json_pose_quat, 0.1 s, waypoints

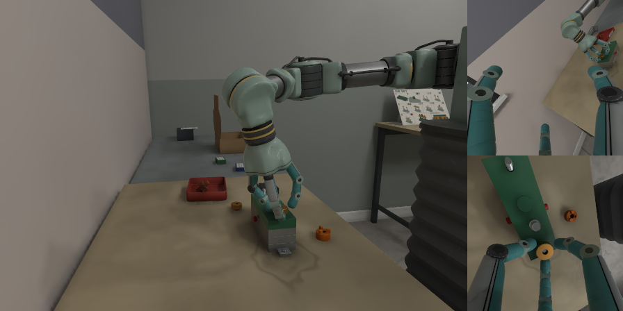R 525 -88 91, -29 -6 -96, -62 77 14, 34, tips 0 -25 146, 22 13 147, -22 13 146. L 417 308 325, 79 -61 -11, -61 -76 -21, 142, tips 0 82 147, 71 -41 147, -71 -41 147. Base. Camera 725 465 337, -18 -96 -23, -98 19 -2
{"right": {"position": [0.525, -0.088, 0.091], "rotation": [0.147, 0.335, -0.930, -0.022], "gripper": 0.034, "thumb": [0.000, -0.025, 0.146], "index": [0.022, 0.013, 0.147], "middle": [-0.022, 0.013, 0.146]}, "left": {"position": [0.417, 0.308, 0.325], "rotation": [0.146, 0.675, -0.315, 0.652], "gripper": 0.142, "thumb": [0.000, 0.082, 0.147], "index": [0.071, -0.041, 0.147], "middle": [-0.071, -0.041, 0.147]}, "base": [0.000, 0.000, 0.000]}

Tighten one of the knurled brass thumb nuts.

{"right": {"position": [0.525, -0.087, 0.093], "rotation": [0.199, 0.611, -0.766, 0.031], "gripper": 0.037, "thumb": [0.000, -0.027, 0.146], "index": [0.023, 0.013, 0.147]}, "left": {"position": [0.417, 0.309, 0.325], "rotation": [0.146, 0.674, -0.315, 0.652]}}
